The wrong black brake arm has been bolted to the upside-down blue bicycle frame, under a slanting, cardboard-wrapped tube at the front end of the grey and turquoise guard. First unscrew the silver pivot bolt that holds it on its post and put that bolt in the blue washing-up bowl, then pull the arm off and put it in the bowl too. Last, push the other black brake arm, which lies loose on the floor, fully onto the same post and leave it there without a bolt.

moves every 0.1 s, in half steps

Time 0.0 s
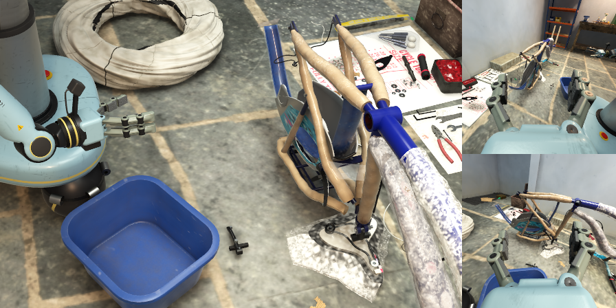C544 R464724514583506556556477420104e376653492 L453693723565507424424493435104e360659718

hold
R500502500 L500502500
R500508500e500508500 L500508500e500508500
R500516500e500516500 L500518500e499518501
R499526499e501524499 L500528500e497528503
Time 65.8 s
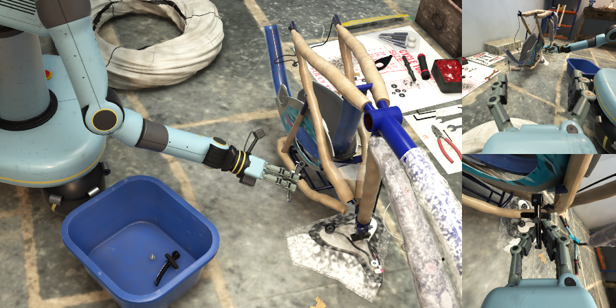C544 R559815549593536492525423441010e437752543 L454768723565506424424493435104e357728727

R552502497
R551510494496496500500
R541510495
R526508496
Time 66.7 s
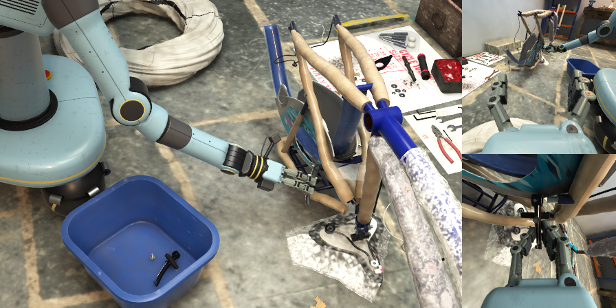C544 R569817548593535494526421445010e453748547 L454768723565506424424493435104e357728727

R501496497
R503496497
R505494496502502499500
R505494496
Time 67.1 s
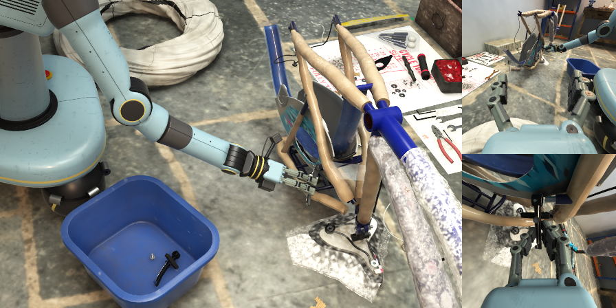C544 R570817548593535494526421444010e453747547 L454768723565506424424493435104e357728727

hold
hold
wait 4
R499498503
hold
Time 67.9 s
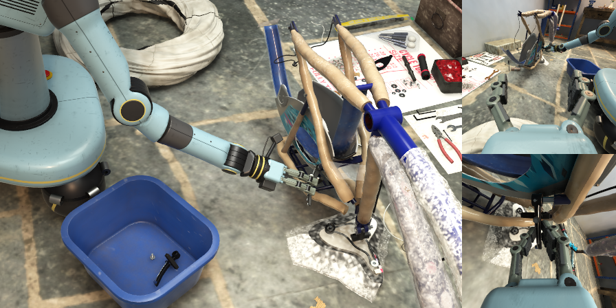C544 R570816548593535493526421444010e453747547 L454768723565506424424493435104e357728727

hold
hold
R501496497
R500494496
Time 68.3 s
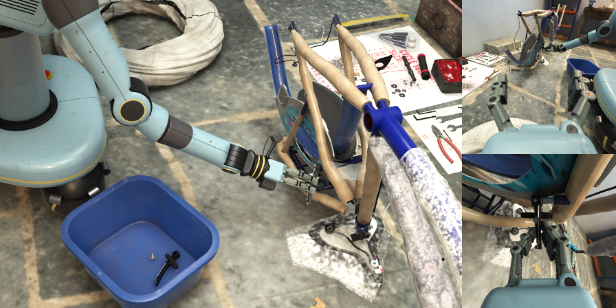C544 R570816548593535493526421444010e453747547 L454768723565506424424493435104e357728727

R499494496
R497494499
R496494500
R496494500
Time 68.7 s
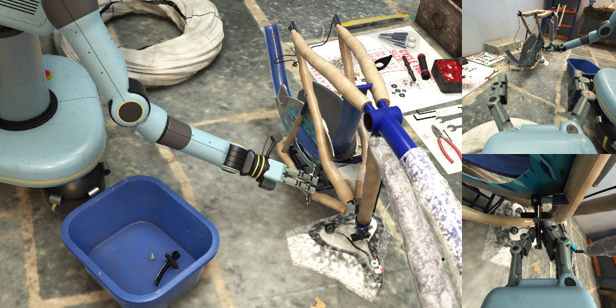C544 R570815547593536493526421444010e452748546 L454768723565506424424493435104e357728727

R497494499503498501500
R499496498502496506500
R501494497503496507500
R501496497503496507500
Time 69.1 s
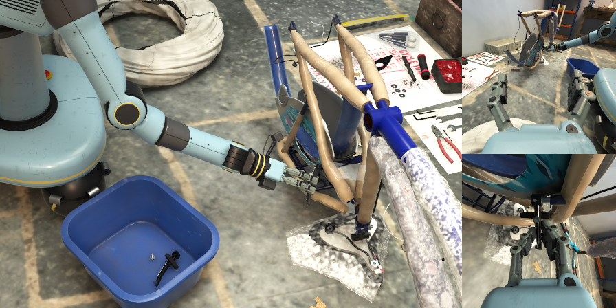C544 R569814547592539496530423443010e451748544 L454768723565506424424493435104e357728727

hold
hold
hold
R500494496501500504500
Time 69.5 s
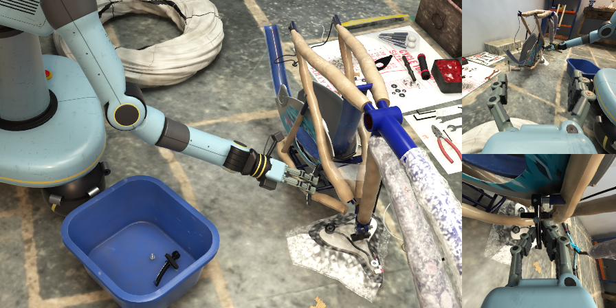C544 R570815547592540497531424443010e450748543 L454768723565506424424493435104e357728727

R502490493504498505500
R503486492
R503486492
R501486491500500500500
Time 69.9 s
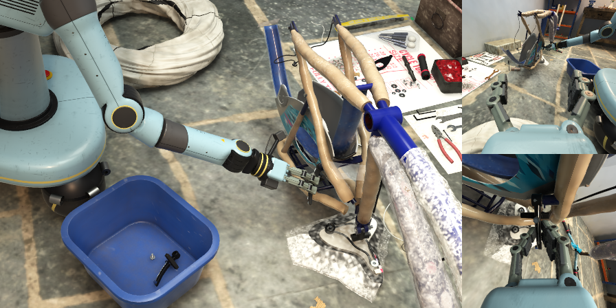C544 R570813546591542499534425443010e449748541 L454768723565506424424493435104e357728727

R503486490
hold
hold
R502490495
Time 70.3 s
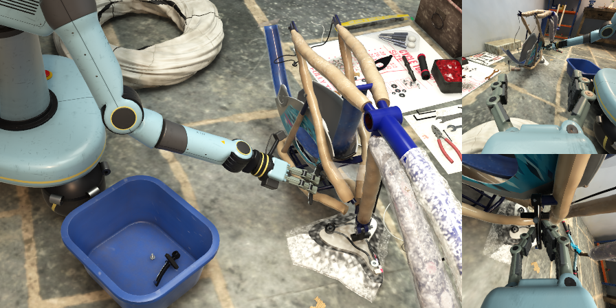C544 R570812545591543500535425443010e449748540 L454768723565507424424493435104e357728727

hold
L498498501
hold
hold
R500492496 L500500500
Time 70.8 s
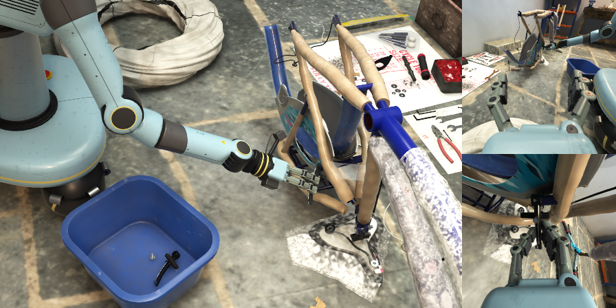C544 R570812545590543499535425443010e449748540 L454768723565507424424493435104e357728727

R501496497
R500498500
R500502500
R500502500
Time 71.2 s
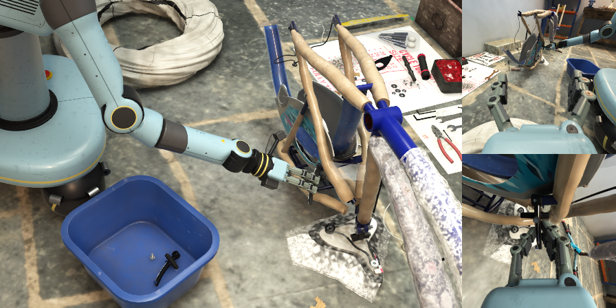C544 R570812545591542499534425443010e449748541 L454768723565506424424493435104e357728727

L499500498
hold
hold
R499500498 L500498500
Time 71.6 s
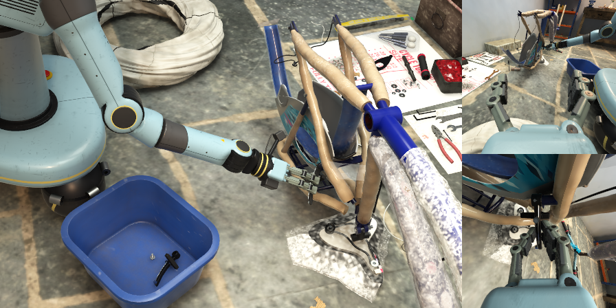C544 R570812545591542499534425443010e449748541 L454769722565506424424493435104e357729727

R499500498501502502510
hold
R500498500502500499500
L500498500
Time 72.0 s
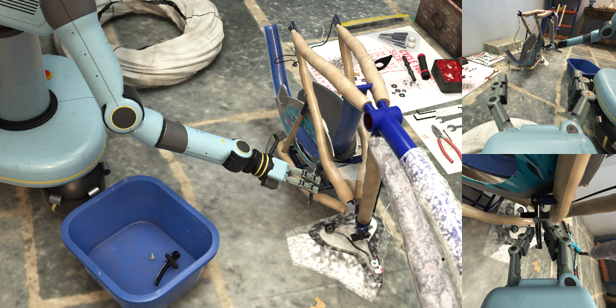C544 R570812545591542499534425443020e449748541 L454769723565506424424493435104e357728727

hold
hold
hold
hold
R487492501499498498505
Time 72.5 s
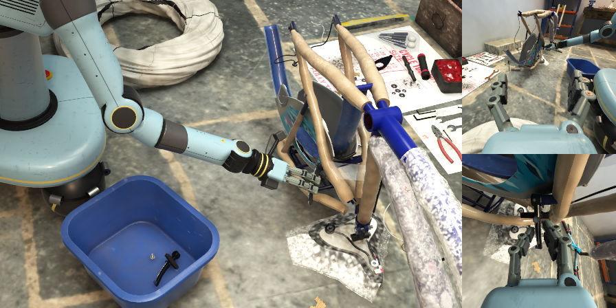C544 R570812545591542499534425443020e449748540 L454768723565506424424493435104e357728727

R473486502499496496511
R458480501499494496500
R451472501498492494508
R443468502497490493500
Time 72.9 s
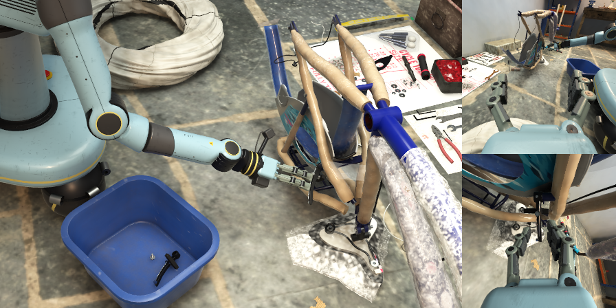C544 R562809546592540502534424445037e439750536 L454768723565506424424493435104e357728727

R439464502496488491508
R434464501496486489500
R439464502496486489500
R460476502
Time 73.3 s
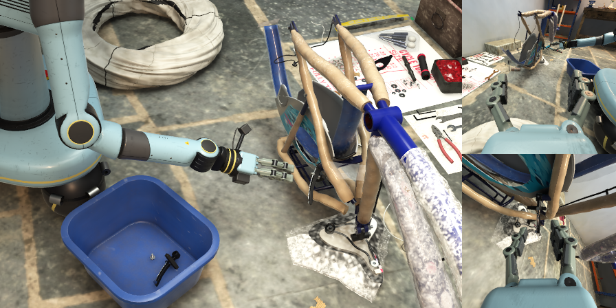C544 R551803546593535508534421449045e424750527 L454768723565506424424493435104e357729727

R486486503500496496500
hold
hold
hold
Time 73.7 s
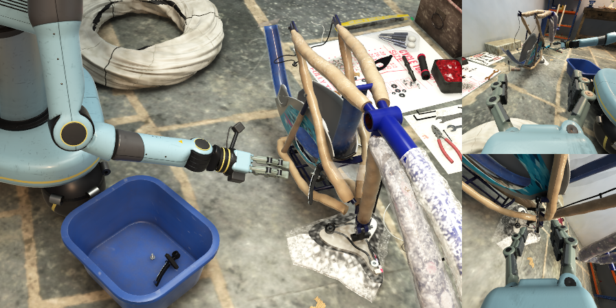C544 R547801546594532511533420450045e422750526 L454768723565506424424493435104e357728727

hold
hold
hold
hold
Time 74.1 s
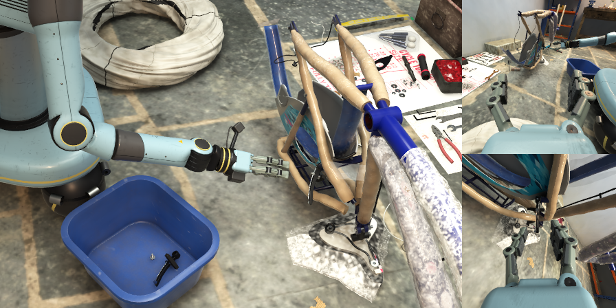C544 R548801546594532511533420450045e422750526 L454768723565506424424493435104e357728727

hold
hold
hold
hold
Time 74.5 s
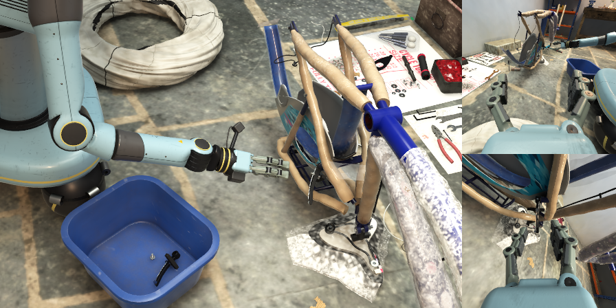C544 R548801546594532511533420450045e422750526 L454768723565506424424493435104e357728727

done
